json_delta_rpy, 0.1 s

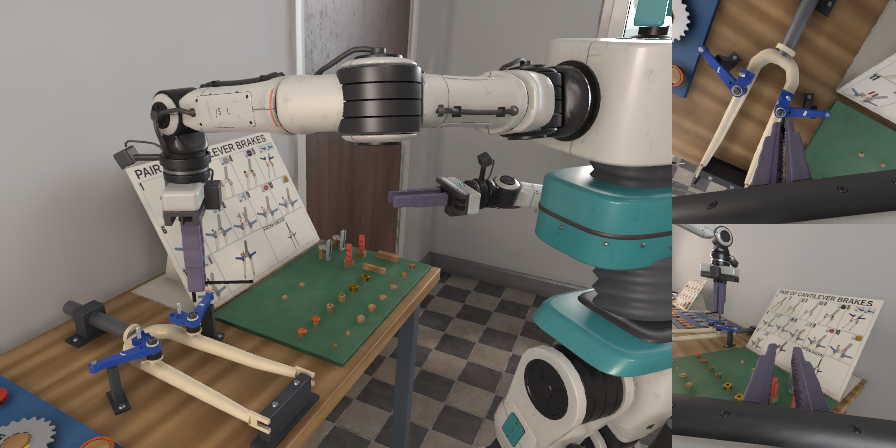R 379 269 159, 12 99 0, 99 -12 1, 22. L 170 714 140, 0 1 -100, 97 -25 0, 4. Base. Camera -550 754 513, 87 -32 -37, -34 -94 1

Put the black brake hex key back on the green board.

{"left": {"position": {"x": 11.3, "y": -19.2, "z": 7.6}, "rotation": {"roll": 0.1, "pitch": -0.1, "yaw": 0.5}, "grip": 0.00}}
